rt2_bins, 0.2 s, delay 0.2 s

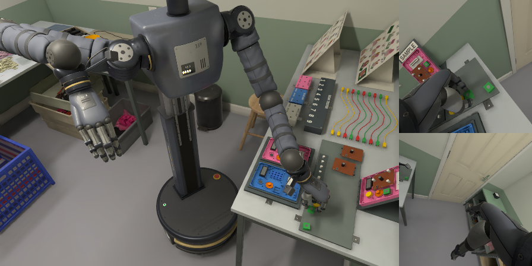R 331 -370 1265, 0 0 -100, 100 0 0, 96, tips 15 -12 123, 21 106 124, 4 106 125, -13 107 122, -28 104 102. L 615 159 854, -1 0 -100, -84 -55 1, 8, tips 15 -30 125, 16 -63 126, 7 -44 69, -10 -40 61, -21 -40 55. Base. Camera 900 -399 1740, -65 33 -68, 51 86 -7

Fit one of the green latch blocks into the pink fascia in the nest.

0 128 128 128 128 128 128 0 128 128 128 128 128 128 128 128 128 128 128 128 128 128 128 96 143 129 128 134 128 255 128 128 128 128 128 128 128 128 128 128 128 128 128 128 128 128 128 128
